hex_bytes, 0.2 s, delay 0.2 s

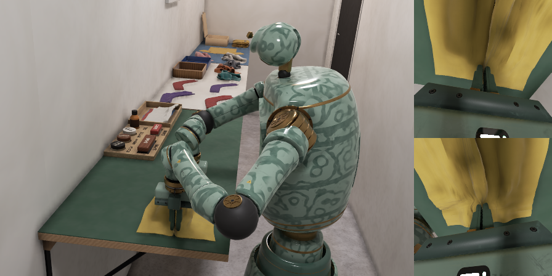R -25 660 1167, 0 100 -2, -100 0 9, 2. L -51 660 1002, 0 100 0, 99 0 -10, 5. Base. Camera 674, 2 36 93, 100 -6 0

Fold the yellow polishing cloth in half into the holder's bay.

800800800800800800FC9804807800800800800EA0800800800
